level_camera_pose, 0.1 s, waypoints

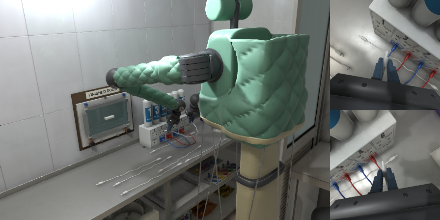R 168 741 1961, -15 91 38, 93 0 36, 12. L -4 742 1793, -37 91 17, 41 0 91, 12. Base. Camera 880, -1 31 95, 100 4 0
R542685740485591538593500536012 L499685698463591517541500591012 B500500500

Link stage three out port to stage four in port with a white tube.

R539685741481591536589500546000 L498685701465591521550500587000
